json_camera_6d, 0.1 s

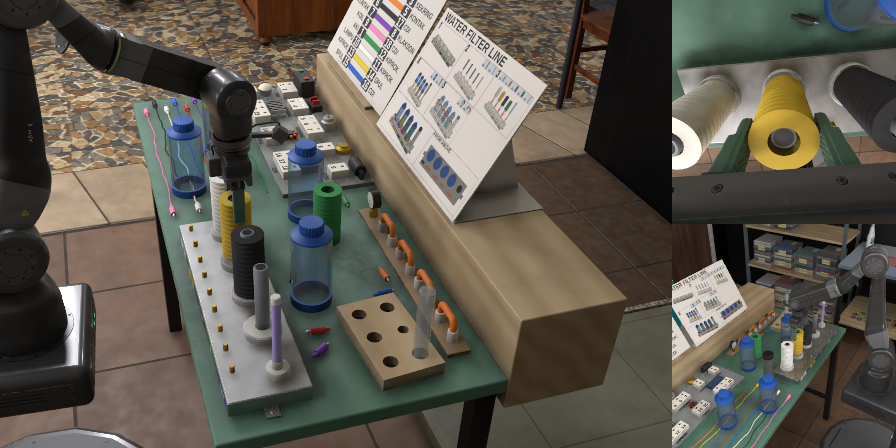R -186 -32 1465, -2 83 56, 30 54 -79, 57. Base. Camera 957, 2 -83 -56
{"arm": {"position": [-0.186, -0.032, 1.465], "rotation": [0.954, -0.148, 0.260, 0.298, 0.539, -0.788], "gripper": 0.057}, "base": [0.000, 0.000, 0.000]}

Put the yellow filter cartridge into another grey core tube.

{"arm": {"position": [-0.186, -0.026, 1.469], "rotation": [0.954, -0.149, 0.260, 0.298, 0.540, -0.787], "gripper": 0.053}, "base": [0.000, 0.000, 0.000]}
